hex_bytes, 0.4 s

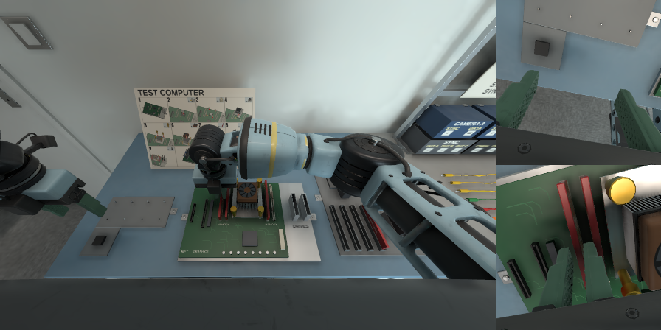R -86 459 264, 0 100 0, 100 0 0, 13. L -375 348 159, 1 100 0, 100 -1 -1, 78. Base. Head 0 50. Camera 526, 0 77 64, 100 0 0

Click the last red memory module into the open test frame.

8018017D6800800800E2A8008008008008008004AB800800800800800
